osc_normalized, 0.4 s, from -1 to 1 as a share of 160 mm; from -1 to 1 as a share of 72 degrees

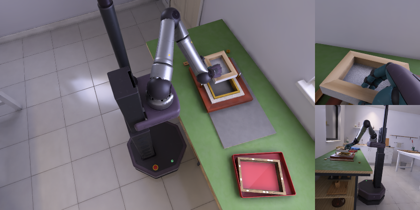R 472 159 943, 13 56 -82, 99 -6 11, 22, tips 15 29 124, 24 66 126, 6 65 126, -10 43 56, -22 42 51. Base. Camera -83 -459 1989, 12 43 -90, 94 -35 -4

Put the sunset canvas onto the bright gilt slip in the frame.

[-0.046, -0.276, -0.106, 0.004, -0.008, -0.010, 0.85, 0.000, 0.000, 0.000, 0.000, 0.000, 0.000, 0.000, 0.000, 0.000, 0.000, 0.000, 0.000, 0.000, 0.000, 0.000, 0.000, 0.000, 0.000]
